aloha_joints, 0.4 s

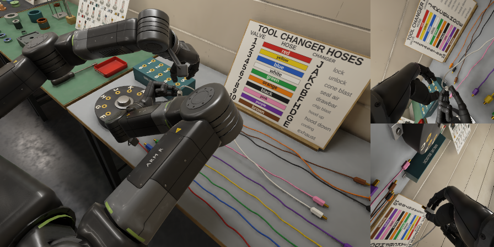R joints 112 14 -123 115 11 -98 37, 562 -79 149, 75 -66 -6, 66 75 3, 12, tips 15 31 125, 24 58 126, 6 58 125, -10 43 56, -22 42 51. L joints 107 -4 -74 69 56 -93 35, 563 -96 228, 16 30 -94, -89 46 0, 27, tips 15 -26 125, 24 -68 125, 6 -67 125, -10 -40 66, -21 -39 60. Torso joints 236. Base. Camera 53 -390 645, 60 33 -73, 49 -87 0
[1.866, -0.073, -1.298, 1.212, 0.985, -1.616, 0.612, 0.28, 0.015, -0.026, 0.125, 0.024, -0.068, 0.125, 0.006, -0.067, 0.125, -0.010, -0.040, 0.066, -0.021, -0.039, 0.060, 1.959, 0.236, -2.152, 2.006, 0.184, -1.704, 0.646, 0.13, 0.015, 0.031, 0.125, 0.024, 0.058, 0.126, 0.006, 0.058, 0.125, -0.010, 0.043, 0.056, -0.022, 0.042, 0.051, 0.236, 0.000, 0.000, 0.000]

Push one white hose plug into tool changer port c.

[1.865, -0.073, -1.298, 1.212, 0.985, -1.616, 0.612, 0.27, 0.015, -0.027, 0.124, 0.024, -0.068, 0.125, 0.006, -0.068, 0.125, -0.010, -0.040, 0.066, -0.021, -0.039, 0.060, 1.972, 0.238, -2.190, 2.008, 0.143, -1.677, 0.619, 0.00, 0.014, 0.042, 0.122, 0.023, 0.053, 0.124, 0.006, 0.052, 0.123, -0.010, 0.044, 0.056, -0.021, 0.042, 0.051, 0.237, 0.000, 0.000, 0.000]
